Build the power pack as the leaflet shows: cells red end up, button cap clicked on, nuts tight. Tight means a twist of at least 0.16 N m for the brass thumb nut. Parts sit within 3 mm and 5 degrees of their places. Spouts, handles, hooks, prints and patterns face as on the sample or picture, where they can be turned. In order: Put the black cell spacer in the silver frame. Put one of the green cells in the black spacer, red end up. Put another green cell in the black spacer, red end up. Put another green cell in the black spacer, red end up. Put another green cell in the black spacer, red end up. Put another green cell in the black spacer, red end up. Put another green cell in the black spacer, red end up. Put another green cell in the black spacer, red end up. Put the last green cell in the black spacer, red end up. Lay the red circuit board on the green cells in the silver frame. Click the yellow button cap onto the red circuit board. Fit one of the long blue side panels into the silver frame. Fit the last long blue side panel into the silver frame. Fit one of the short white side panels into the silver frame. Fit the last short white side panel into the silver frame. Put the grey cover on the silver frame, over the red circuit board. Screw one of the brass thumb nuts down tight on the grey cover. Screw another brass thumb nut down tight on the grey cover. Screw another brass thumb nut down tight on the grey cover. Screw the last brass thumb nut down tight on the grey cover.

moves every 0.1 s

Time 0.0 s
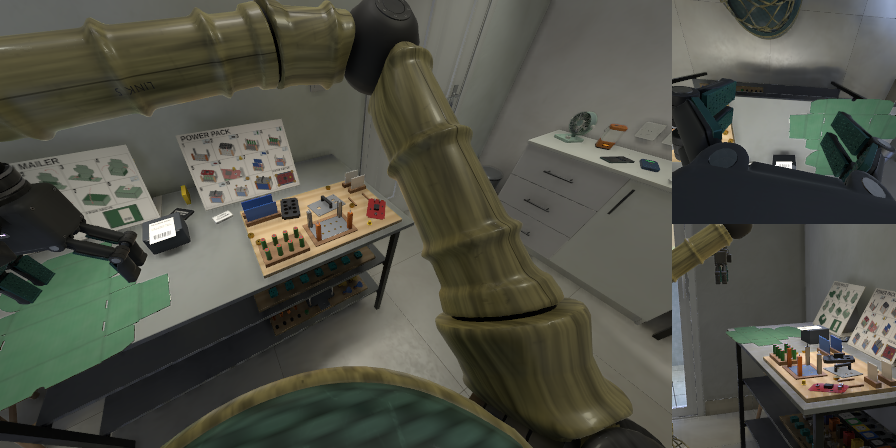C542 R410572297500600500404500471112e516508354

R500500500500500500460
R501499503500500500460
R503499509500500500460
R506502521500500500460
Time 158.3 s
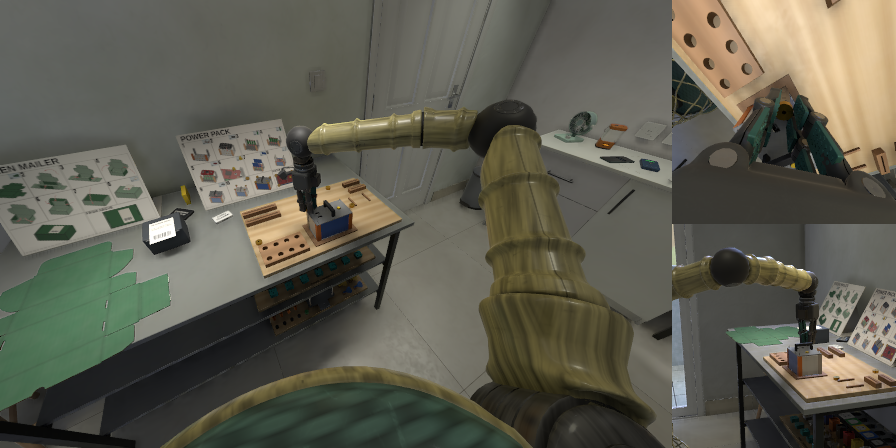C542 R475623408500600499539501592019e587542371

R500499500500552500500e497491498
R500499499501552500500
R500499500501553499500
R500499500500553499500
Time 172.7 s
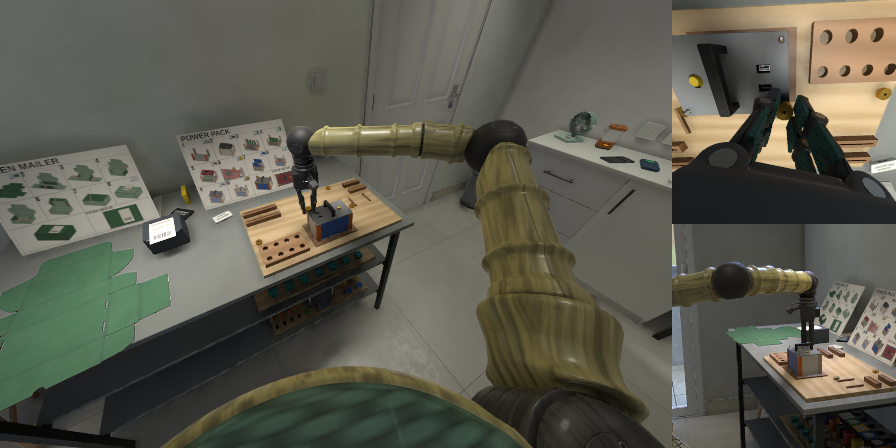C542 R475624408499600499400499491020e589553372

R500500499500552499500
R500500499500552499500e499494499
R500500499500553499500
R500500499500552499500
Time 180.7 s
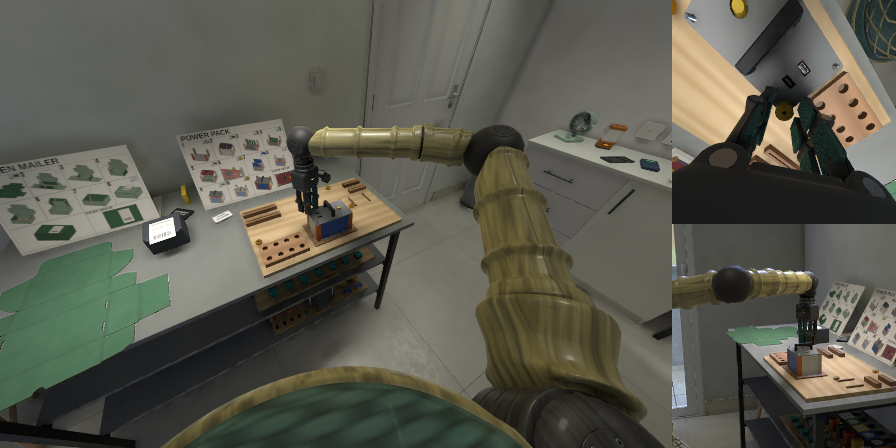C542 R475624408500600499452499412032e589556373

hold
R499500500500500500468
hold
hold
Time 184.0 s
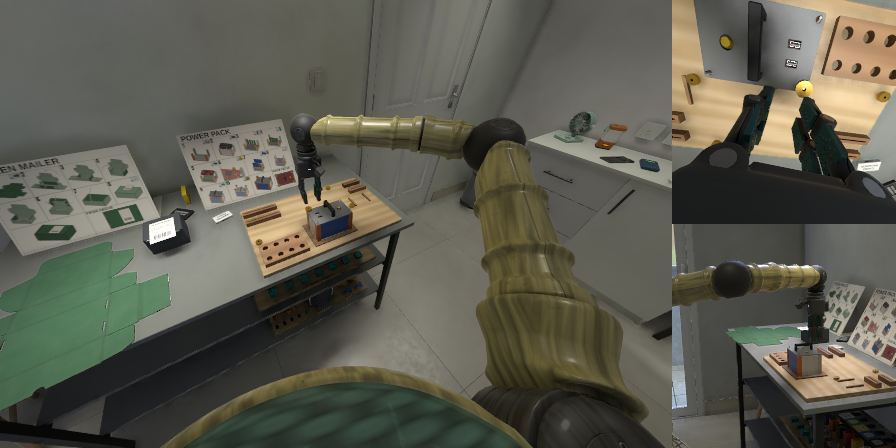C542 R477618420500600499407500464036e588552373

R512505552500501500500
R512509552501502500500
R512512552
R512514551501501500500
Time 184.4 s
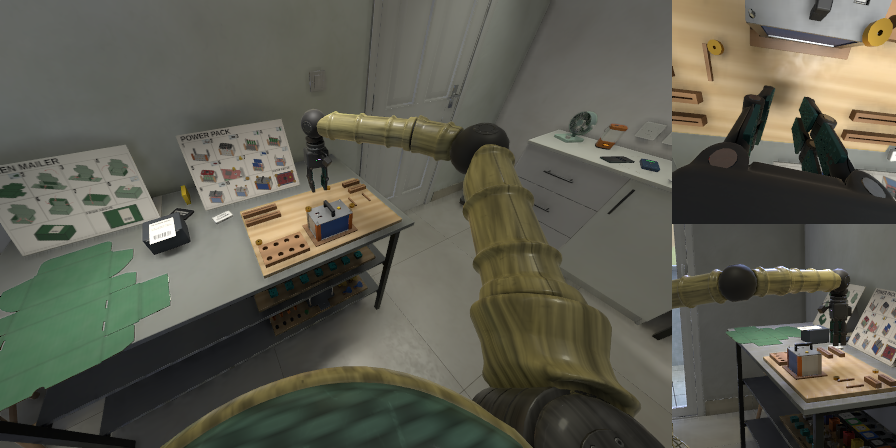C542 R482622442500600499406499465036e582555375

R512517551501501500500
R511519551501502500500
R511521550
R510522547
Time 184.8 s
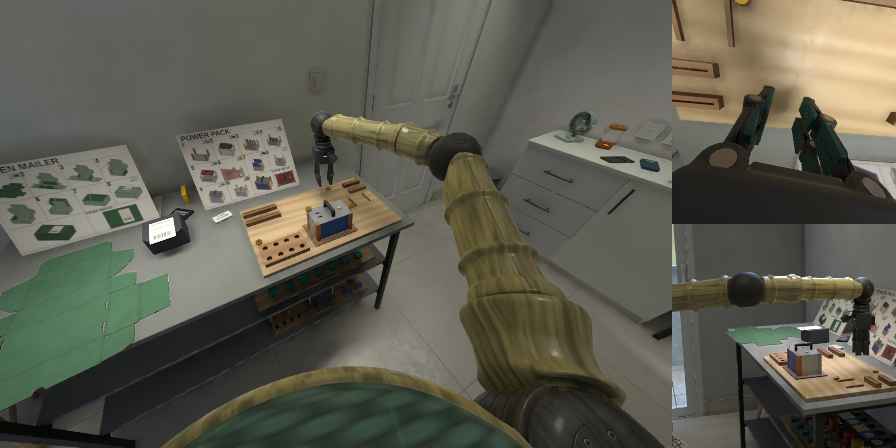C542 R487630464499600499406499467036e571562378

R509523540502501499500
R507522531
R504517519
R501511508501500500500
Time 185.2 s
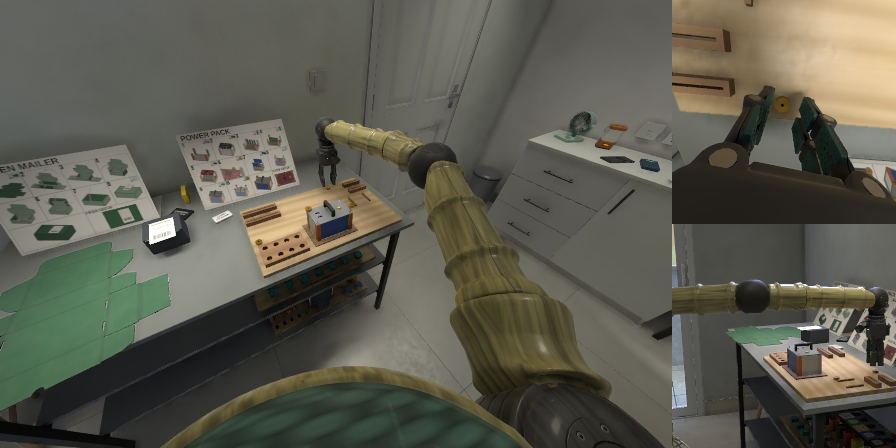C543 R489638476500600500405500468036e561568379

R500505502
hold
hold
R500504500501503500500
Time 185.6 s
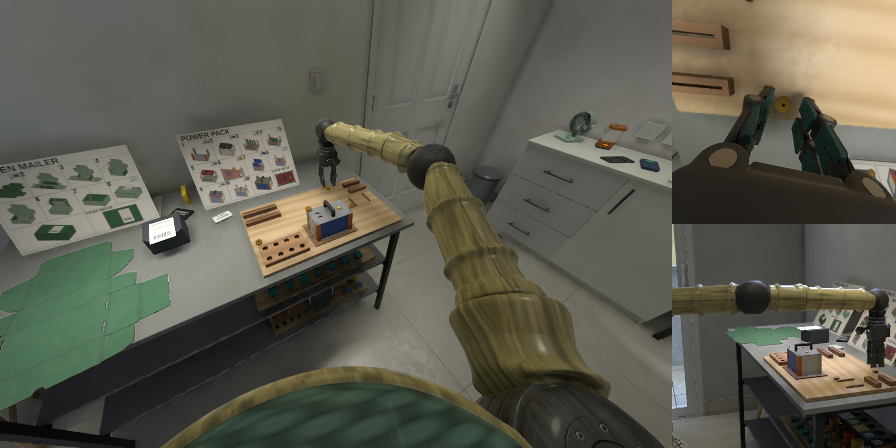C542 R489639476500600500405500469036e560569379

R500509500500505500500
R499514500
R499515500500501500500
R499510499
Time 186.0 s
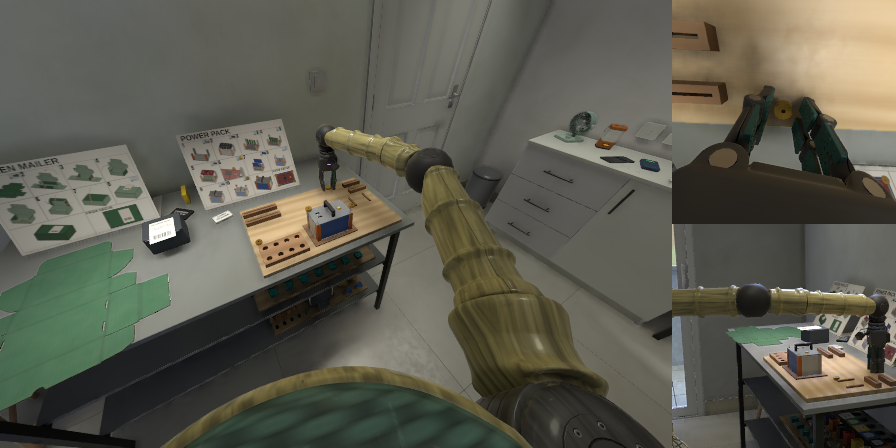C542 R489645476500600500404500473036e560572379

hold
hold
R500499500500500500464
hold
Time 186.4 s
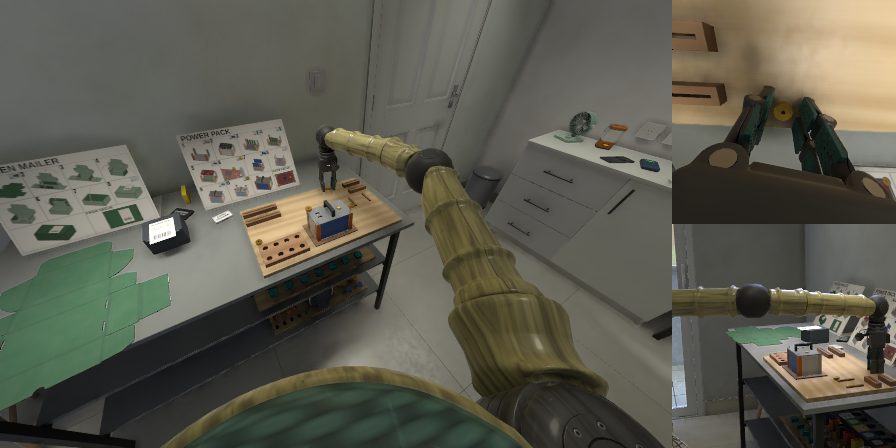C542 R489645476500600500404500473031e560572380

hold
hold
hold
hold
R500495499
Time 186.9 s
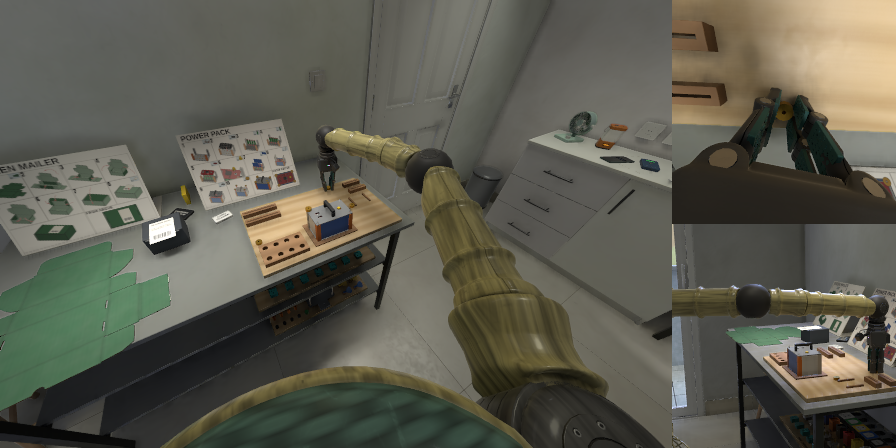C542 R489645476500600500404500473019e560572379

R500488498
R502477491500498500500
R505470482500495500500e527485496
R510468471500491500500
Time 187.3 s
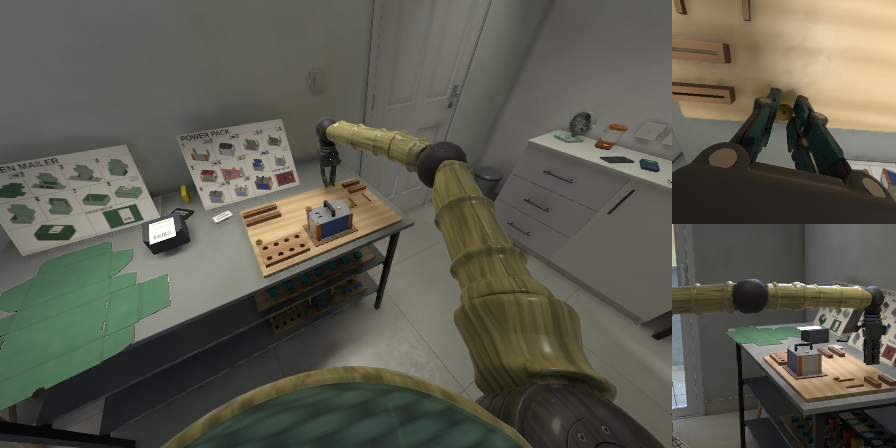C542 R491635471500600501405500468019e566568379

R513470462500489500500
R515474457499488500500
R515477454499487500500
R515481453499486500500
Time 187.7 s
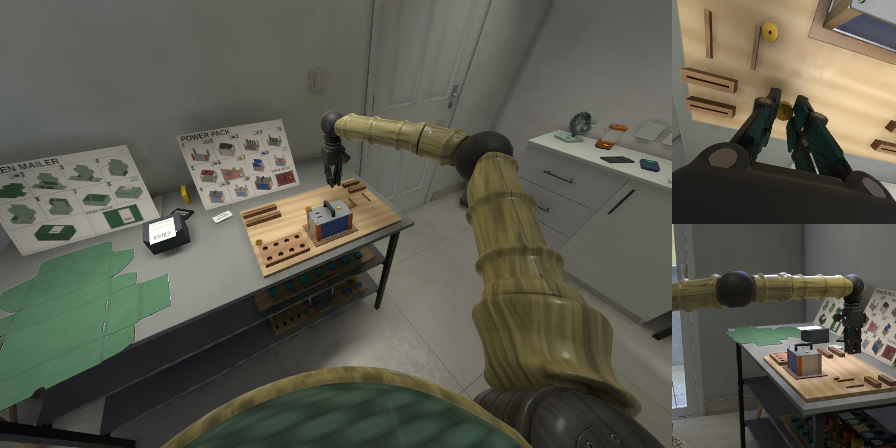C542 R497624452500600502413501451019e586560374

R515484452498486500500
R516485451498486500500
R516487450499486500500
R516488450499486500500e537498483
